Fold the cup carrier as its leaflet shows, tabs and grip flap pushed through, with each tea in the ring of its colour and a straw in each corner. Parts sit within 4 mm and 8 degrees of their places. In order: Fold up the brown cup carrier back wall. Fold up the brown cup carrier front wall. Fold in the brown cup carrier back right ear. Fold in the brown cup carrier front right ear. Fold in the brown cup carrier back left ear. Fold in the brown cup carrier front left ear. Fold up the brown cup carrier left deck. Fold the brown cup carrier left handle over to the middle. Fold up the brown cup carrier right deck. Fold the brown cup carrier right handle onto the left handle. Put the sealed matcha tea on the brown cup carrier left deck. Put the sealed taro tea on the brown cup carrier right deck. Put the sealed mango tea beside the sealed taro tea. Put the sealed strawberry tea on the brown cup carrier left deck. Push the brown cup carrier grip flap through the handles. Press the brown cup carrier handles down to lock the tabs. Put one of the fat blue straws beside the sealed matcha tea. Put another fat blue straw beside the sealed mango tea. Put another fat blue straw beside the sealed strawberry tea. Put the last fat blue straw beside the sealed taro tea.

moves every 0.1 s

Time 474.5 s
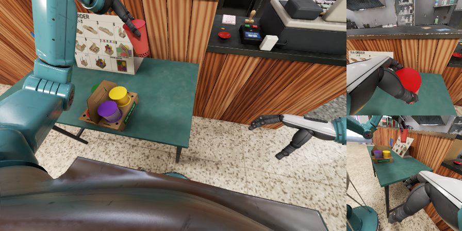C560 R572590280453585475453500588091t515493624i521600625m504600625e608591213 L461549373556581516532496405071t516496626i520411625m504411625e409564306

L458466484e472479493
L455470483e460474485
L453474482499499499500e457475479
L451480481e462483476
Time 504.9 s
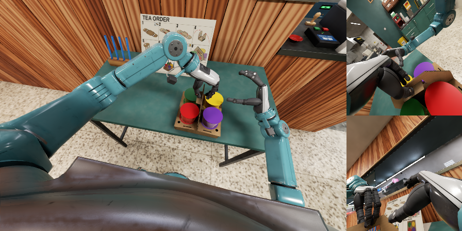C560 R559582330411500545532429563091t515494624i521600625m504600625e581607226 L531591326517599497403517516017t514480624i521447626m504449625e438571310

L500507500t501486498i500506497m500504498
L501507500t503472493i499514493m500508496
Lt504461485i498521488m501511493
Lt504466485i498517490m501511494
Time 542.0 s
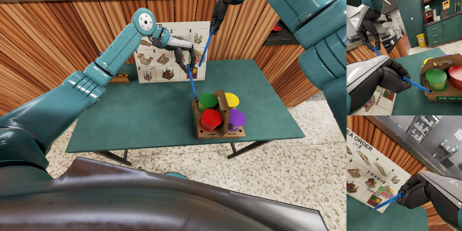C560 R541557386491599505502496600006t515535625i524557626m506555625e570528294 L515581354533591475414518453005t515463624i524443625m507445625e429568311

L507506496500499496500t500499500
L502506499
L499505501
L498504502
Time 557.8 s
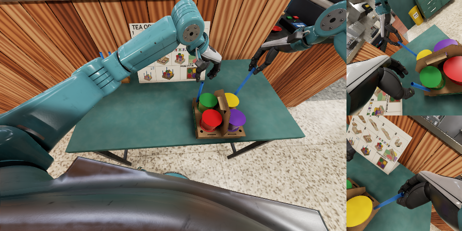C560 R583580352485598488489510599006t515535625i524557626m506555625e615547267 L530581342496600505410499456042t515482624i524425625m507425625e444559315

R483497483510500490500
R483499483510500491500
R484500484509499492500e509499488
R487502486508499493500
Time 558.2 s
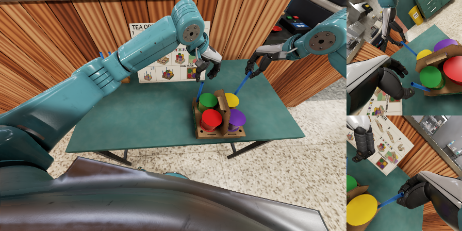C560 R576579345499600503490497599006t515535625i524557626m506555625e619548260 L530581342496600505410499456042t515482624i524425625m507425625e444559315

R492503492505500496500
R496505496501500499500
hold
R500502500
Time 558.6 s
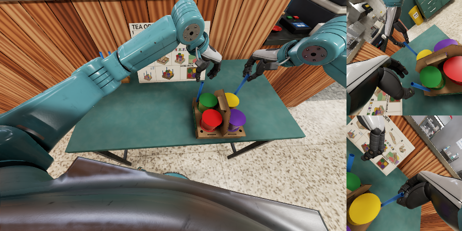C560 R574580343502600507489493599006t515535625i524557626m506555625e620548259 L530581342496600505410499456042t515482624i524425625m507425625e444559315

hold
hold
hold
R500506500 L484497507500494500500t500495500i500505500m500505500
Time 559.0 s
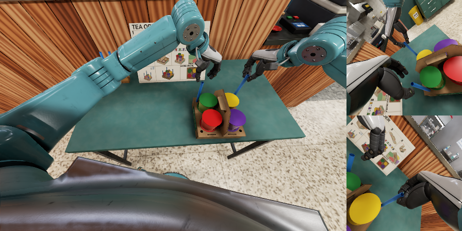C560 R574581343502600507489493599006t515535625i524557626m506555625e620548259 L530581342496600505410499456042t515482624i524425625m507425625e444559315

R500513500 L467494514500488500500
R499516500500500499500 L455493518499484499500i500506500m500505500e466497500
R500516500 L451492520499483499500t500496500i500505500m500504500
R500513499 L449491521500482500500i500503500
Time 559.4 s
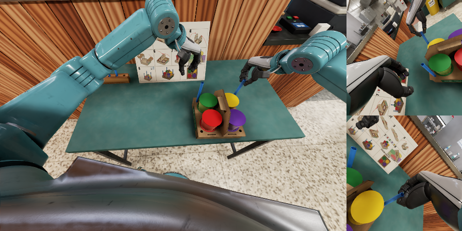C560 R574587343503600507489493599006t515535625i524557626m506555625e620551258 L513578349497600504422500438031t515477624i524431626m507431625e431559315

R500511499 L449491521500481500500t500499500m500501500
L449490521500481500500t501491499i499505499m500505499
R500502500 L449491521500481499500t501500500i500501500m500501500
L449492521500481499500t501494499i499503499m500504499
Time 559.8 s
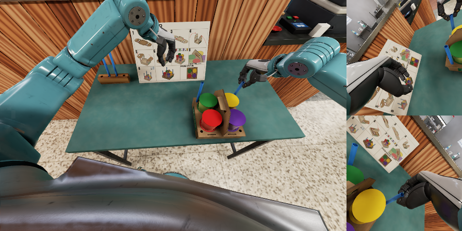C560 R574590343503600507489493599006t515535625i524557626m506555625e620552258 L488574359497600503445501417022t516472624i524435625m507435625e417557312

L450493521500481500500t500503501i500498501m500498501
L449494522500481500500
L449496522500481500500t499503501
L448499521500481500500i500499500m500499500e477493491
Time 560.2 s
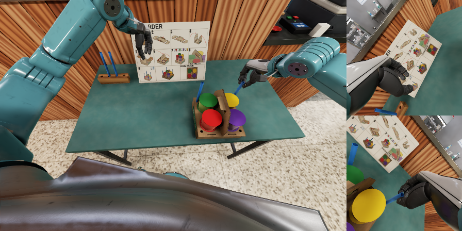C560 R574590343503600507489493599006t515535625i524557626m506555625e620552258 L466571368497600501470501404025t515473625i524433626m507433626e407556309

L448502521500481499500
L449503521500482499500
L449506521500482500500
L449507521500481500500
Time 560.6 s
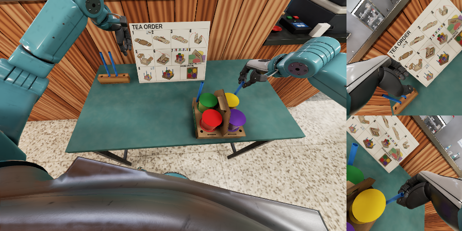C560 R574589343503600507489493599006t515535625i524557626m506555625e620552258 L444573377498600500498500400026t515474625i524433626m507433625e399554304

L449508521500481500500
L449508521500481499500
L449508521501481499500
L449508521501481500500
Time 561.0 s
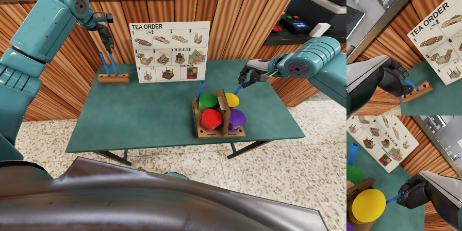C560 R574589343503600507489493599006t515535625i524557626m506555625e620552258 L422577386500600500526500403026t515474625i524433626m507433625e395553302

L450508521500481500500e500493502
L455507519500483500500
L462506516501486500500
L478503509501492500500
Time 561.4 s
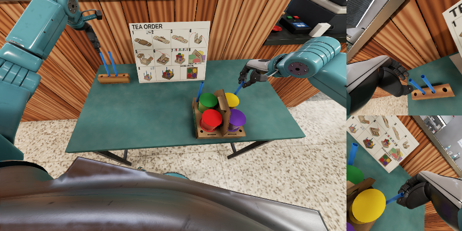C560 R574589343503600507489493599006t515535625i524557626m506555625e620552258 L404579394501600500547499412026t515474625i524433626m507433625e396551304

hold
hold
L501500500
hold
hold
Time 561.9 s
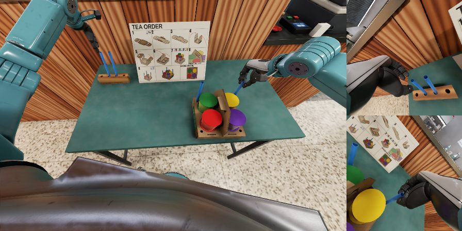C560 R574589343503600507489493599006t515535625i524557626m506555625e620552258 L404579394500600500548500412026t515474625i524433626m507433625e397551304

hold
Rt500501500i500499500 L502507506495500505500
Rt500501500i500499500 L503513511490500509500
Rt500499500i500501500m500501500 L503516509491500508500
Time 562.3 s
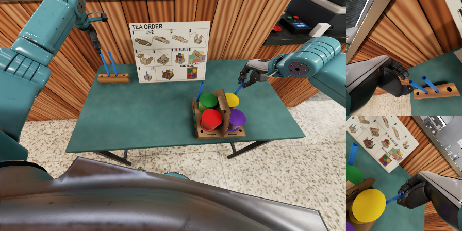C560 R574589343503600507489493599007t515535625i524558626m506555625e620552258 L404583396493599491548496412026t515474625i524433626m507433625e402549308

Rt500498500i500502500m500502500 L500516503
R499499500t500497500i500503500m500503500 L498516499
R499499502t500497500i500503500m500504500 L498514498
Rt500492499i500508499m500509500 L500508499
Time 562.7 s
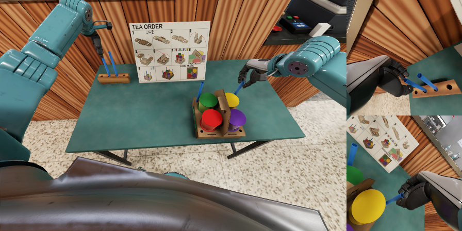C560 R574589343503600507489493599013t515532625i524561626m506559625e620552258 L404589396491599490548495412026t515474625i524433626m507433625e405551309

R500499502t500488499i500512499m500514500
R500492501t500488500i500513500m500514501
R500484500
R500479500m500504500
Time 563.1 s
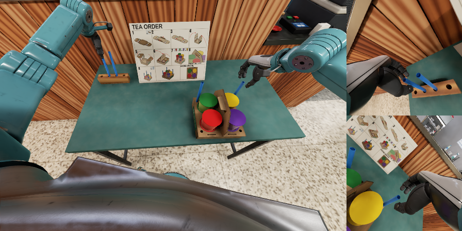C560 R574585344503600507489493599040t515519625i524574626m506574626e620551259 L404589396491599490548495412026t515474625i524433626m507433625e405552309

R500480500
R500488500
hold
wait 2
Lt500494500i500507500m500505500
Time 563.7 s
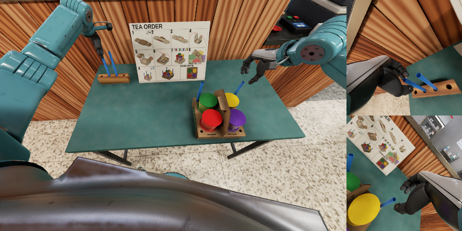C560 R574581344503600507489493599041t515519625i524575626m506575625e620549259 L404589396491599490548495412026t515474625i524433626m507433625e405552309

hold
Lt500494500i500507500m500505500
Lt500495500i500505500m500505500
Lt500497500i500502500m500503500
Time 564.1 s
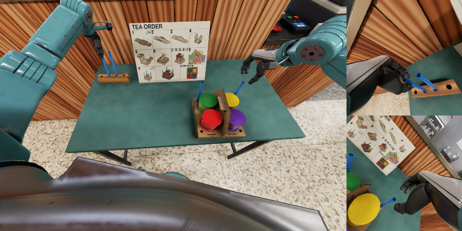C560 R574581344503600507489493599041t515519625i524575626m506575625e620549259 L404589396491599490548495412012t515467625i524441626m507439625e405552309

Lt501492497i499506498m500504498
Lt500498500i500501500m500503500
Lt500495499i500504499m500503499
Lt501490497i499506498m499504498
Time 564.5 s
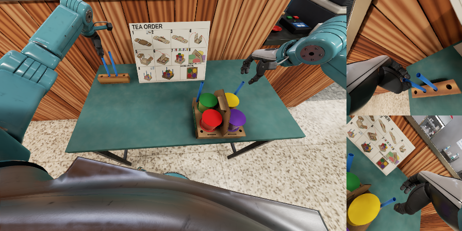C560 R574581344503600507489493599041t515519625i524575626m506575625e620549259 L404589396491599490548495412006t515464624i524443626m507442625e405552309

hold
Lt501494498i499503499m500502499
Lt500495499i500503499
Lt500496499
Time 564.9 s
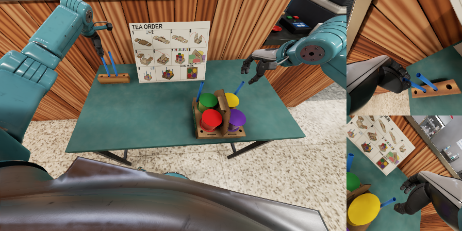C560 R574581344503600507489493599041t515519625i524575626m506575625e620549259 L404589396491599490548495412004t515462624i524444625m506442625e405552309

hold
Lt500497499m500502500
L500501500i499502500
Lt500498500m500501500
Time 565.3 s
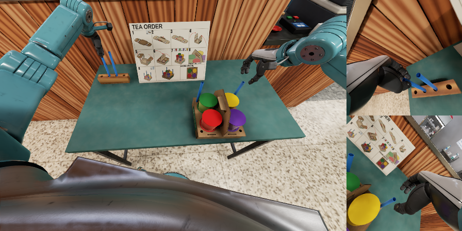C560 R574581344503600507489493599041t515519625i524575626m506575625e620549259 L404589396491599490548495412005t515463624i524445625m507442625e405552309

Lt500497499
L500494501t500498499i500501499
L501484502
L503475503t500499500
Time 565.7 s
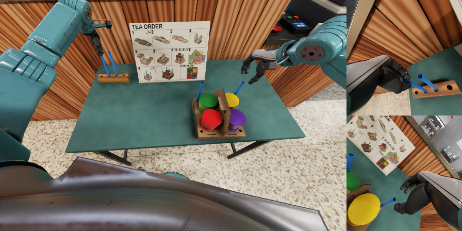C560 R574581344503600507489493599041t515519625i524575626m506575625e620549259 L404586396491599490548495412005t515463624i524444625m507442625e405550309

L503472503t501498500
L503472503t501496499
L502473503
L502479502t500497499
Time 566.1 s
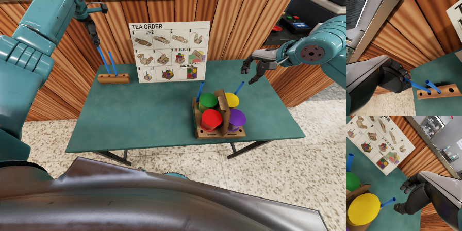C560 R574581344503600507489493599041t515519625i524575626m506575625e620549259 L405576398491599490548495412005t516463624i524444625m507442625e408544312

L501490501t500498500
hold
L500500500t500498499
hold
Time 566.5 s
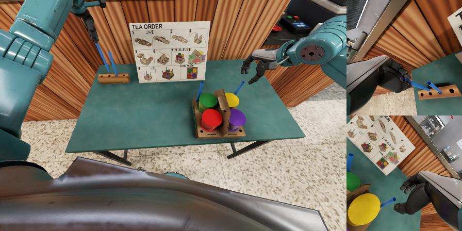C560 R574581344503600507489493599041t515519625i524575626m506575625e620549259 L405572398491599490548495412005t516463624i524444625m507442625e409543312

Lt500499499
hold
L503497493500503500500t500497499i499502500m500502499
L509490480501508498500t501496499
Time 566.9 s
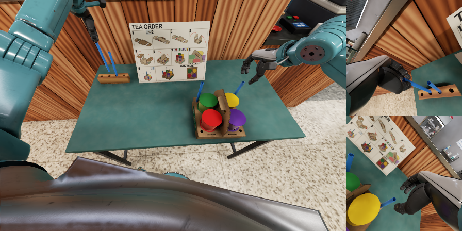C560 R574581344503600507489493599041t515519625i524575626m506575625e620549259 L406571397491599490547495412005t515464624i524444625m507442625e407543311

L514484467502513496500t501495499e463509478
L516480459502516495500i499503499
L518478455502517495500m500502499
L520478455502518495500t500496499
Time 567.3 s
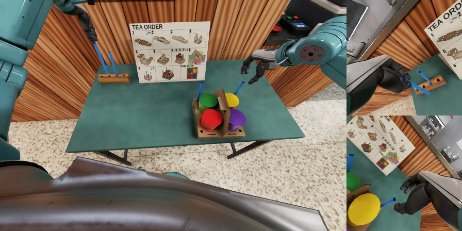C560 R574581344503600507489493599041t515519625i524575626m506575625e620549260 L413564381495600496526497404005t516463624i524444626m507442625e392547301

L520479455502518494500t500497499i500502499
L519479456502518494500t500498499i500501499m500501499
L519479456502518494500m500501500
L520480456502518494500
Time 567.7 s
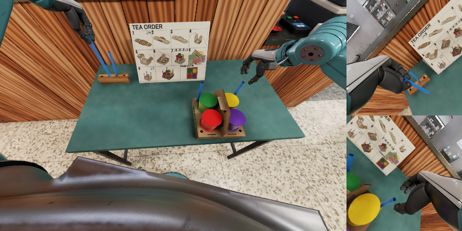C560 R574581344503600507489493599041t515519625i524575626m506575625e620549260 L421555363502600501500501400005t516463624i524444625m507442625e381546291

L523483458502518494500t500494498i499503499m500503499e481491477
L526487460502518495500t501492498i499504499m499504498
L530492462502518495500
L534497464502518494500i499504499
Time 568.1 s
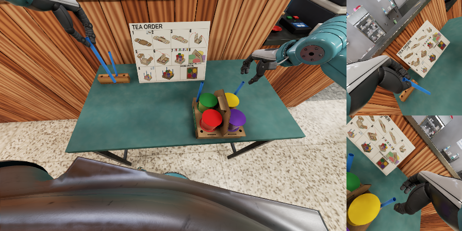C560 R574581344503600507489493599041t515519625i524575626m506575625e620549259 L432549345509600504475506403004t516462624i524445625m506443625e374543282

L538503467502518494500
L542509471502518494500t500495499
L545514474502518494500t500496499i499503499m500502499
L546517476502517494500t500497499i500502499
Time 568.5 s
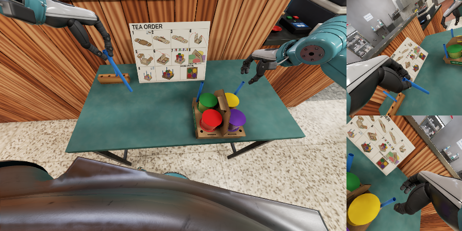C560 R574581344503600507489493599041t515519625i524575626m506575625e620549260 L450552333517598504451512413004t516463624i523445625m506443625e374545280

L545517478503517494500t500498499m501501500
L545518478503517494500i500501500
L545518478503517495500
L546518478502517495500
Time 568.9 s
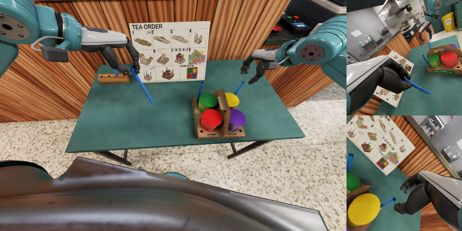C560 R574581344503600507489493599041t515519625i524575626m506575625e620549260 L469560323525597503433520429005t516463624i524444626m507442625e379553286

L545517478502517495500
L545518478503517495500
L545518478503517495500t500498499
L545518478503517495500t500499500
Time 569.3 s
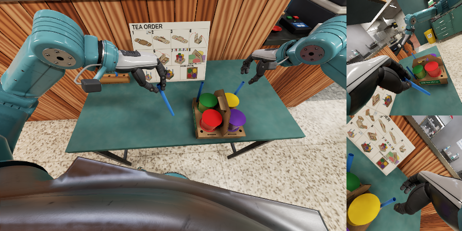C560 R574581344503600507489493599041t515519625i524575626m506575625e620549260 L489567313532595500419528449005t516463624i524444626m507442625e390564294

L545518479503516495500m500501500
L545518478503516495500t500497499m499501499
L543517479503515495500t500497499
L538515481502513495500
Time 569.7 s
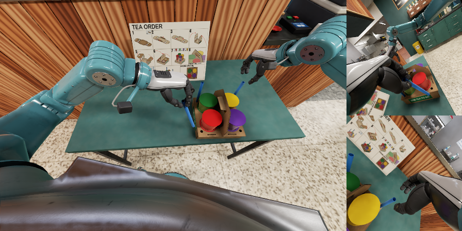C560 R574581344503600507489493599041t515519625i524575626m506575625e620549260 L508575304538592495411535470005t515463624i524445626m506442625e405575298

L527511486501510497500
L513505494t500496499i499502499m500502499
hold
L500500500500500499500t500497499
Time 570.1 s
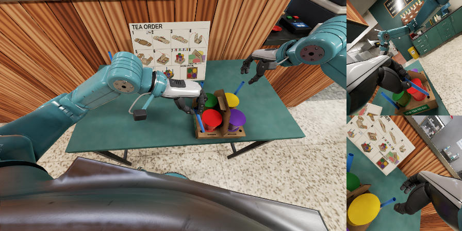C560 R574581344503600507489493599041t515519625i524575626m506575625e620549259 L516578300540591493410538479005t515463624i524445625m506443625e411578299

hold
Lt501496499
hold
Lt501495499
